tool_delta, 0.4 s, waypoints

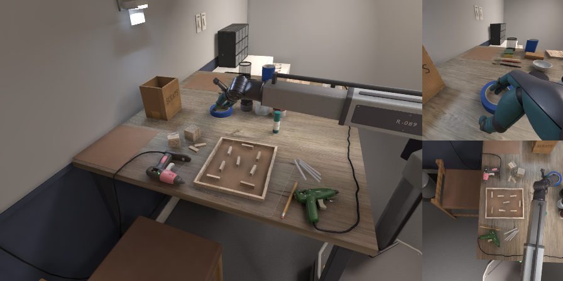R 1 487 998, -59 78 23, 36 0 93, 60, tips 15 10 122, 24 85 123, 6 85 123, -9 31 78, -18 32 70. Camera 549, -3 56 83, 100 5 0

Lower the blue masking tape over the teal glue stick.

R510527504510500488501t500500500i500500500m500500500r500500499l501500500
